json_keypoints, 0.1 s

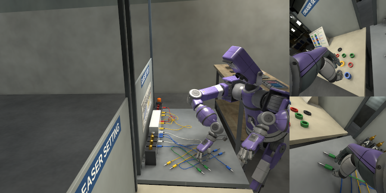R 488 59 44, 0 5 -100, 100 -6 0, 25, tips 15 27 125, 23 67 125, 7 67 125, -10 40 66. L 460 349 223, 0 0 -100, -99 -17 0, 25, tips 15 -27 124, 24 -67 125, 6 -67 125, -10 -40 66. Base. Camera 1277 1033 899, -36 -88 -32, -92 40 -5
{"right": {"points": [488.0, 52.7, 163.9, 465.9, 60.7, 44.0, 511.1, 57.8, 44.1], "thumb": [14.6, 26.5, 124.7], "index": [23.4, 67.0, 125.5], "middle": [6.6, 66.7, 124.8], "ring": [-10.2, 40.2, 66.1]}, "left": {"points": [459.8, 348.8, 343.5, 438.0, 345.0, 223.4, 482.7, 352.7, 223.6], "thumb": [15.0, -26.9, 124.0], "index": [23.9, -67.4, 125.0], "middle": [5.9, -67.0, 124.8], "ring": [-9.9, -39.9, 65.8]}, "base": [0.0, 0.0, 0.000]}

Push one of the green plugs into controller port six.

{"right": {"points": [488.7, 61.7, 145.6, 466.8, 69.5, 25.9, 510.4, 66.3, 25.7], "thumb": [14.6, 28.6, 124.7], "index": [23.4, 65.5, 125.5], "middle": [6.6, 66.6, 125.0], "ring": [-10.1, 40.2, 65.6]}, "left": {"points": [460.0, 349.2, 343.3, 438.1, 345.3, 223.2, 482.9, 353.0, 223.4], "thumb": [14.3, -26.8, 124.2], "middle": [6.0, -66.5, 124.9], "ring": [-10.4, -40.0, 65.1]}, "base": [0.2, 0.0, 0.000]}
